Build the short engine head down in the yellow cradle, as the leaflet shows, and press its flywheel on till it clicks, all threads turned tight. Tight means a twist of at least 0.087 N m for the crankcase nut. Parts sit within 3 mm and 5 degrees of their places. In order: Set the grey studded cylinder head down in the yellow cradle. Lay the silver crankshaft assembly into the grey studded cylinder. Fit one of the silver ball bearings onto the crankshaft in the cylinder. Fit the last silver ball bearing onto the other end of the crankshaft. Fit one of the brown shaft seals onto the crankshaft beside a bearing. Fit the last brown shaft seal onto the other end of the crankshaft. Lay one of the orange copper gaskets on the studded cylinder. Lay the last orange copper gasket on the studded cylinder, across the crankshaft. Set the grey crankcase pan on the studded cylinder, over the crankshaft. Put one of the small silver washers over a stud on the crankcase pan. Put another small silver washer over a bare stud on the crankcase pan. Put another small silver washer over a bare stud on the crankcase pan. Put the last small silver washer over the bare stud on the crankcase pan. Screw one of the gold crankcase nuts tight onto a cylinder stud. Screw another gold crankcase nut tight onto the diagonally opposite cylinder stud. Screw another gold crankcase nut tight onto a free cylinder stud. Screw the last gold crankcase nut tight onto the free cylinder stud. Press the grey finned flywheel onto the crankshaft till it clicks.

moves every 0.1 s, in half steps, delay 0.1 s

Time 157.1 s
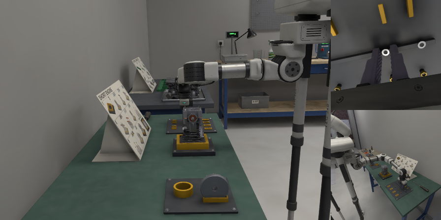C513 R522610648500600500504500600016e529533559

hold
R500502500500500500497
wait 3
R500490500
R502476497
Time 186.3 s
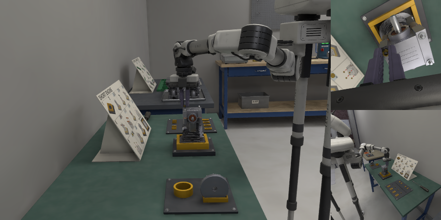C513 R518569566501600500596499473010e568503491

hold
hold
R501500498500524500500
R501500498500566500500e495528494
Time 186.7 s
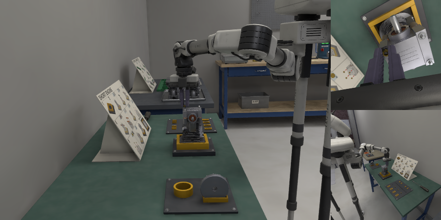C513 R518569566500600500596499473010e568503491

R501500498500600500500
R500500500500614500500
R500500500500616500500
R500500500500614500500
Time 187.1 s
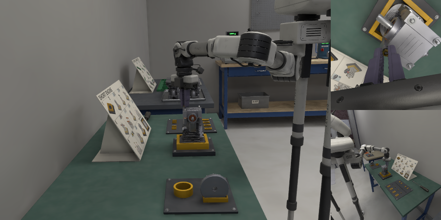C513 R518569566500600500565500424010e567508490

R500500500500614500500
R500502500500616500500
R500502500498616499500e491532499
R500502500498614499500
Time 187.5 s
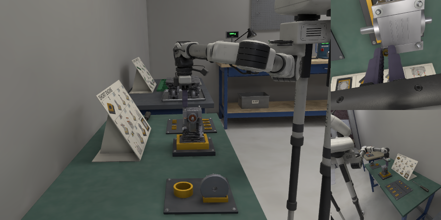C513 R519569565500600500490500401010e566514489

R500502500500614500500
R500502500500616500500
R499502502500616500500
R499502502500614500500
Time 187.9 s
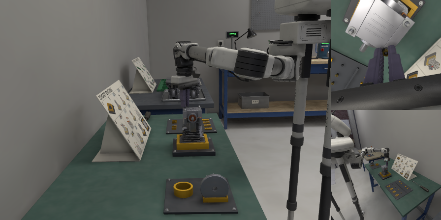C513 R518569565500600500421500438010e565520489

R499502502500614500500
R502502501500616500500e496512502
R502502501498616499500e499494502
R502502501498616499500
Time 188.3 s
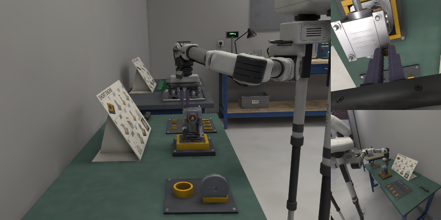C513 R518569565500600500401500514010e564523489

R502502501499614497500
R502502501501614498500
R502502501501616498500e503490499
R502502501500616500500e506476499
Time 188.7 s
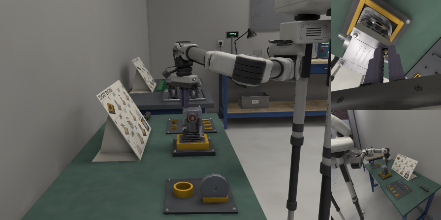C513 R518569565500600500441500581010e564524489

R502502501498616499500
R503502499498614499500
R503502499498614499500
R503502499500616500500
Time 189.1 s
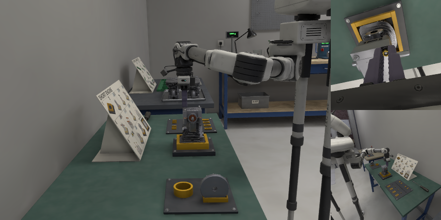C513 R518569566500600500518500598010e564523489

R503502499500592500507
R501502498498548499500
R501502498498514499500
hold
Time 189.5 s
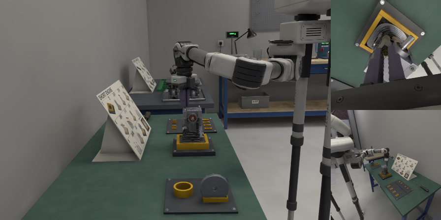C513 R518569566500600500571500570010e563526489

hold
hold
R500500500500476500500
R500500500500432500500
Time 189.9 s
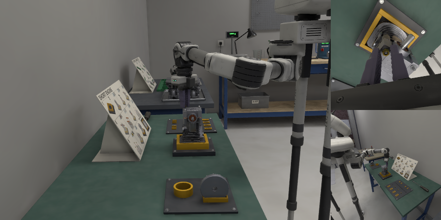C513 R518569565500600500572500570017e564526489

R500500500500398500500
R500500500500386500500
R500500500502386501500
R500498500502386501500
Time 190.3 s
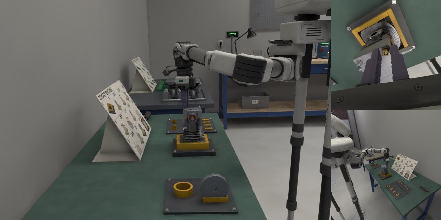C513 R518569565500600499520500598017e564523489

R500498500500386500500
R500500500501384498500
R500500500500384500500e503486499
R500500500502384501500
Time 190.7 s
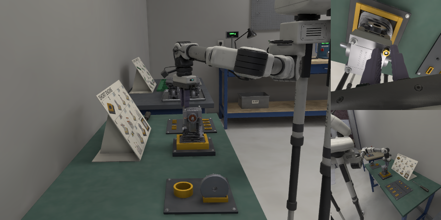C513 R518569565501600499443501582017e565518489

R500500500502386501500
R500500500500386500500
R500500500500386500500
R499500502500384500500
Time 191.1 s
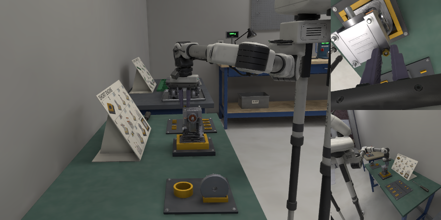C513 R518569565501600500401501516017e566514489

R500500500502384501500
R500500500502386501500
R500500500500386500500
R500500500500384500500
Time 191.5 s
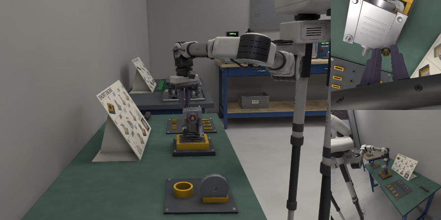C513 R518569565500600500420500440017e567508490

R500500500500384500500e505474506
R500500500502386501500e503498499
R500500500502386501500
R500500500500384500500e502494501
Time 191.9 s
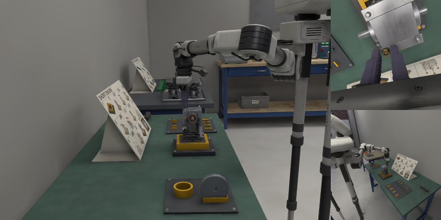C513 R518569565501600500488500401017e568503491

R500498500500384500500e499502502
R502500501500386500500
R500500500500386500500e498504499
R500500500500386500500e498504499
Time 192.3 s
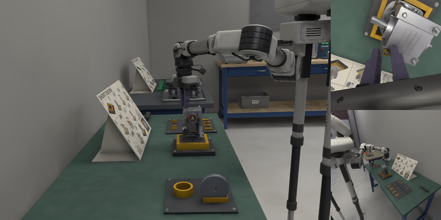C513 R518569565501600500570500429017e569502491

R499500502500408500500
R500500500500452500500
R500500500500486500500
hold
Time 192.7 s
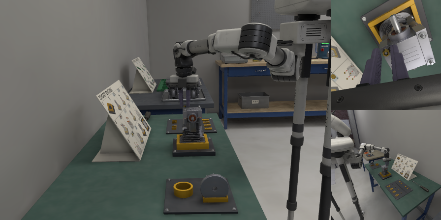C513 R518569566501600500596499473017e569502491

hold
R500498500
R501498498500500500496
hold
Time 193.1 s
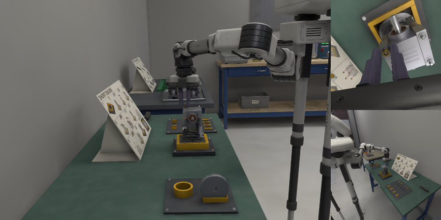C513 R518569565501600500596499473017e569502491

hold
hold
R500500500500500500496
hold
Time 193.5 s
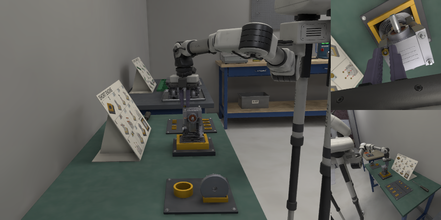C513 R518569565501600500596499473010e569501491

R500500500500500500497
hold
R500500500500508500500
R500500500500544500500
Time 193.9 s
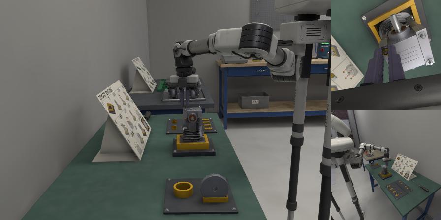C513 R518569565501600500596499473010e569501491

R500500500500586500500
R500500500500610500500e491538492
R500500500500614500500
R501500498500614500500
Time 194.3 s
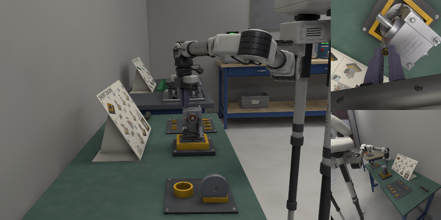C513 R518569565501600500565500424010e568506490

R501500498500616500500
R501500498498616499500
R501500498498616499500
R501500498500614500500e494532498
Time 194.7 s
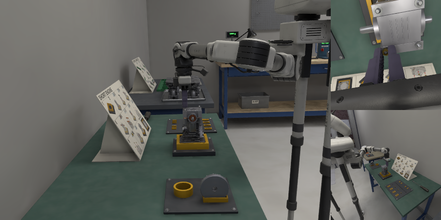C513 R518569565501600500490500401010e566512489

R501500498500614500500
R501500498500614500500
R501500498498616499500
R501500498498616499500
